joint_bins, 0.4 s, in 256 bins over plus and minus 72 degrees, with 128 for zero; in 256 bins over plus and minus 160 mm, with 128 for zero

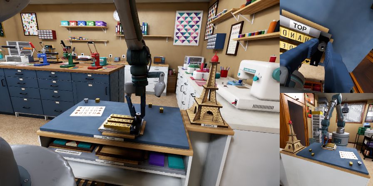R joints 4 37 111 -7 30 164, 547 -54 64, 3 -7 -100, 32 -95 7, 22. Torso joints 206. Base. Camera 11 -259 340, 89 35 -30, 38 -92 3

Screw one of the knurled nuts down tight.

128 128 128 128 128 128 104 128 128 128 128
